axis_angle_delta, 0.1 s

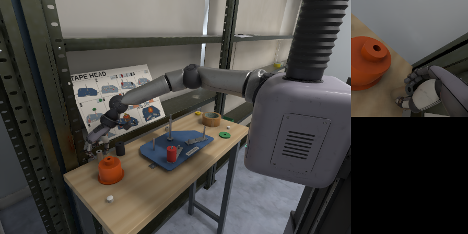R 626 -13 942, 0 1 -100, 57 82 0, 31, tips 13 18 104, 20 61 105, 5 62 105, -8 34 55. Base. Camera 148 439 1370, 33 -85 -41, -93 -37 2

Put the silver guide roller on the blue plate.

position: 0.0 0.0 -0.1; rotation: -0.18 -0.98 -0.12 0.1; gripper: 3.3; thumb: 0.0 -0.1 0.0; index: 0.0 0.1 0.0; middle: 0.0 0.0 0.0; ring: 0.0 0.0 0.0
base: 0.0 0.0 0.0
